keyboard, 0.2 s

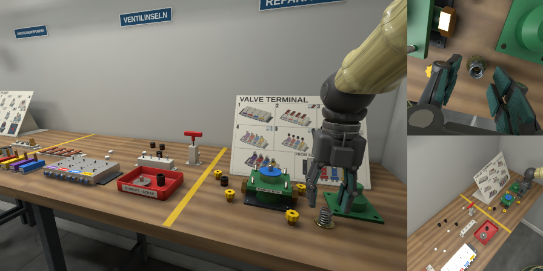R 272 253 396, -1 100 0, 94 1 -33, 51. Base. Camera 321, 0 26 96, 100 1 0

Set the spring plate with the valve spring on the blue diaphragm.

> d3 f14
